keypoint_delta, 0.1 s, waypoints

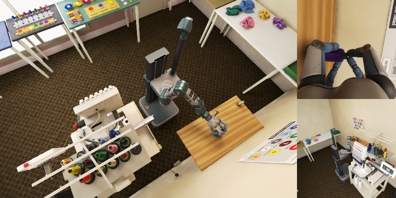R 637 1205 201, 74 24 -63, -33 -69 -65, 38, tips 0 -42 156, 15 0 151, 0 15 150, -36 0 156. Base. Camera 1338, 1 93 38, 100 -1 0

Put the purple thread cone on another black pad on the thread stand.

R500432500495489490504509509t500514496i497499498m500497498r519499493 B500500500
